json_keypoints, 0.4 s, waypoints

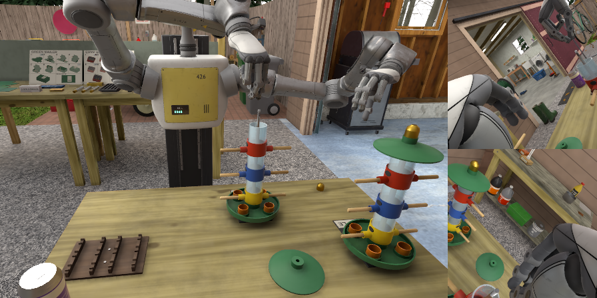R 535 128 365, 0 0 -100, 98 19 0, 0, tips 18 46 133, 26 56 135, 7 53 134, -11 45 65. L 552 435 312, 29 -40 -87, -51 70 -50, 66, tips 12 -10 134, 25 -92 136, 7 -92 135, -11 -44 72. Base. Camera 1180 -81 513, -89 18 -41, 20 98 1
{"right": {"points": [534.5, 127.3, 484.9, 525.0, 125.6, 364.9, 544.6, 129.4, 364.9], "thumb": [17.8, 45.6, 133.3], "index": [26.0, 56.2, 135.3], "middle": [6.9, 52.8, 134.3], "ring": [-10.6, 44.9, 65.1]}, "left": {"points": [516.4, 483.4, 415.9, 529.9, 464.9, 290.5, 573.6, 404.9, 333.4], "thumb": [11.9, -10.0, 134.0], "index": [25.5, -91.8, 135.5], "middle": [7.2, -92.0, 135.1], "ring": [-10.7, -43.7, 71.5]}, "base": [0.0, 0.0, 0.000]}

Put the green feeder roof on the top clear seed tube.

{"right": {"points": [588.7, 114.6, 447.3, 560.4, 105.3, 327.3, 617.1, 124.1, 327.3], "thumb": [13.8, 22.0, 133.6], "index": [26.0, 78.3, 135.5], "middle": [7.1, 78.9, 135.0], "ring": [-10.5, 43.5, 70.7]}, "left": {"points": [516.6, 482.4, 416.2, 530.1, 464.2, 290.7, 574.0, 403.8, 333.7], "thumb": [12.0, -10.1, 134.0], "index": [25.4, -92.0, 135.5], "middle": [7.2, -92.2, 135.2], "ring": [-10.7, -43.6, 70.8]}, "base": [-0.2, -0.1, 0.000]}
